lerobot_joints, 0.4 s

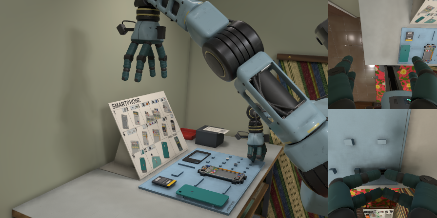R joints 107 96 -117 109 -93 91 -76, 332 -472 12, -17 0 -99, -1 -100 0, 5, tips 19 -10 110, 19 11 110, -19 7 108, -19 -7 108. L joints 137 6 -125 34 -41 115 -66, 522 152 410, 0 0 -100, 0 -100 0, 112, tips 19 66 131, 19 -66 131, -19 -66 131, -19 66 131. Torso joints 601. Base. Camera 80 869 497, 46 -86 -21, -88 -48 5
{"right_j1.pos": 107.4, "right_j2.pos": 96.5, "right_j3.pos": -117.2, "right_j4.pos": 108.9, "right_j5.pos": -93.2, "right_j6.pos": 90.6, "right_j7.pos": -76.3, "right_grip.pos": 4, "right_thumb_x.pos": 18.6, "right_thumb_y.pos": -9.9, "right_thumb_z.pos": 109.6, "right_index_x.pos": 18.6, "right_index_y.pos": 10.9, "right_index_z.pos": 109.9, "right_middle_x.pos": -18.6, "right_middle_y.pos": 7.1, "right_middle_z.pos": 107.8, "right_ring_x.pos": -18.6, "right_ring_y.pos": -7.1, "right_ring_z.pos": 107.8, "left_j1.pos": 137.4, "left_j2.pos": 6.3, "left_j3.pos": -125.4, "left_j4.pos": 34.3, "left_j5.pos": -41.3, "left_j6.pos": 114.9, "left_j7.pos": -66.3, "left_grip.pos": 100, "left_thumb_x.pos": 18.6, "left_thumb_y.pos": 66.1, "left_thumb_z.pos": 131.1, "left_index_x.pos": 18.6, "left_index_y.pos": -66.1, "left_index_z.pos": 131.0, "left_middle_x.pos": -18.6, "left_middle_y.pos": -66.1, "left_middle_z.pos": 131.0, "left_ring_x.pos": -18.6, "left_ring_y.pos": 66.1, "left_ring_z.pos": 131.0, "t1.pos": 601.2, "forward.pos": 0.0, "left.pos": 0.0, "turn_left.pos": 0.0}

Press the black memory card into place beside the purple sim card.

{"right_j1.pos": 108.0, "right_j2.pos": 95.9, "right_j3.pos": -115.9, "right_j4.pos": 110.0, "right_j5.pos": -92.3, "right_j6.pos": 92.4, "right_j7.pos": -74.7, "right_grip.pos": 0, "right_thumb_x.pos": 18.5, "right_thumb_y.pos": -7.4, "right_thumb_z.pos": 108.1, "right_index_x.pos": 18.6, "right_index_y.pos": 7.0, "right_index_z.pos": 107.4, "right_middle_x.pos": -18.6, "right_middle_y.pos": 6.5, "right_middle_z.pos": 107.2, "right_ring_x.pos": -18.6, "right_ring_y.pos": -6.5, "right_ring_z.pos": 107.2, "left_j1.pos": 137.4, "left_j2.pos": 6.4, "left_j3.pos": -125.4, "left_j4.pos": 34.3, "left_j5.pos": -41.3, "left_j6.pos": 114.9, "left_j7.pos": -66.3, "left_grip.pos": 100, "left_thumb_x.pos": 18.6, "left_thumb_y.pos": 66.1, "left_thumb_z.pos": 131.1, "left_index_x.pos": 18.6, "left_index_y.pos": -66.1, "left_index_z.pos": 131.0, "left_middle_x.pos": -18.6, "left_middle_y.pos": -66.1, "left_middle_z.pos": 131.0, "left_ring_x.pos": -18.6, "left_ring_y.pos": 66.1, "left_ring_z.pos": 131.0, "t1.pos": 601.2, "forward.pos": 0.2, "left.pos": 0.0, "turn_left.pos": 0.0}
